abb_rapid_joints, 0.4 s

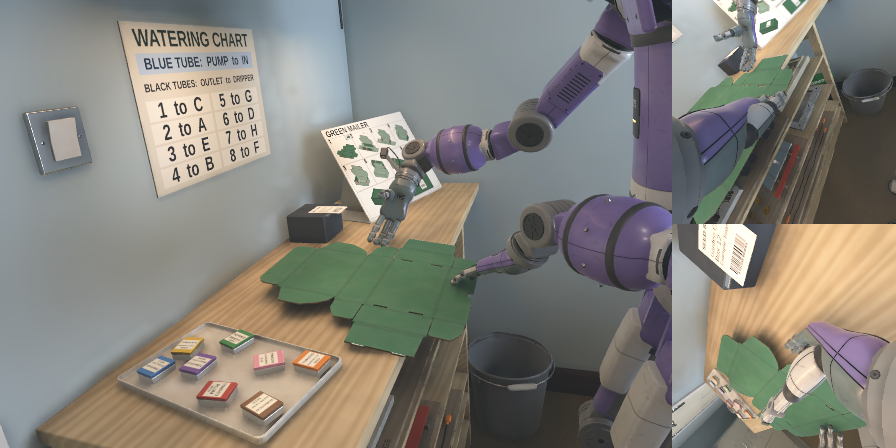R joints 41 20 -4 47 72 -78 66, 529 -172 904, 10 99 -5, 28 -8 -96, 96, tips 15 -12 123, 21 106 124, 4 106 125, -13 107 121. L joints -7 27 -40 117 6 -49 6, 234 31 800, 3 -2 -100, -75 66 -4, 30, tips 55 -104 74, 27 -143 97, 5 -154 101, -17 -145 97. Torso joints 538. Base. Camera 173 869 1241, 39 -87 -30, -92 -37 -11
T_ROB_R: MoveAbsJ [41.1,19.7,-4.2,46.7,71.6,-78.5,66.3], vmax, fine, tool0;
T_ROB_R: g_MoveTo 96.0;
T_ROB_R: Set_thumb [15.1,-12.1,123.0];
T_ROB_R: Set_index [21.1,105.7,124.2];
T_ROB_R: Set_middle [4.0,106.4,125.3];
T_ROB_R: Set_ring [-12.8,107.1,121.4];
T_ROB_L: MoveAbsJ [-6.9,26.9,-40.2,117.1,5.5,-49.4,6.5], vmax, fine, tool0;
T_ROB_L: g_MoveTo 29.6;
T_ROB_L: Set_thumb [55.4,-104.0,74.3];
T_ROB_L: Set_index [26.9,-143.5,96.8];
T_ROB_L: Set_middle [5.0,-153.8,101.3];
T_ROB_L: Set_ring [-17.3,-144.7,97.3];
Set_torso [538.2];
Set_base [0.0,0.0,0.0];

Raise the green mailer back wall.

T_ROB_R: MoveAbsJ [46.7,13.5,-7.3,38.7,69.6,-78.3,66.9], vmax, fine, tool0;
T_ROB_R: Set_thumb [14.9,-12.0,123.1];
T_ROB_R: Set_index [21.1,105.6,124.3];
T_ROB_R: Set_middle [3.9,106.3,125.3];
T_ROB_R: Set_ring [-12.6,106.7,121.6];
T_ROB_L: MoveAbsJ [-6.5,26.7,-40.2,115.3,6.0,-48.1,6.2], vmax, fine, tool0;
T_ROB_L: g_MoveTo 29.2;
T_ROB_L: Set_thumb [54.8,-103.8,74.3];
T_ROB_L: Set_index [26.9,-143.7,96.3];
T_ROB_L: Set_middle [3.9,-152.5,102.5];
T_ROB_L: Set_ring [-17.4,-144.4,97.9];
Set_base [-0.2,-0.1,0.0];
